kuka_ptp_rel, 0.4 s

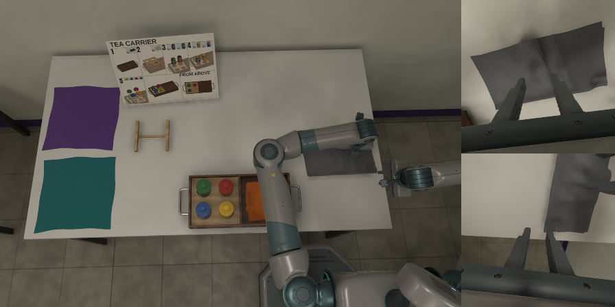R joints 102 41 -101 138 79 -83 6, 478 -160 91, 26 1 -97, 97 4 26, 31. L joints 88 13 -87 95 88 -93 79, 582 -20 64, 0 1 -100, -4 -100 -1, 50. Torso joints 631. Base. Camera 141 436 1417, 32 0 -95, -1 -100 0

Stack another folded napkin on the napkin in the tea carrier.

L: PTP_REL {A1 -2.84, A2 -0.37, A3 -1.22, A4 -1.14, A5 -2.66, A6 1.98, A7 1.52}
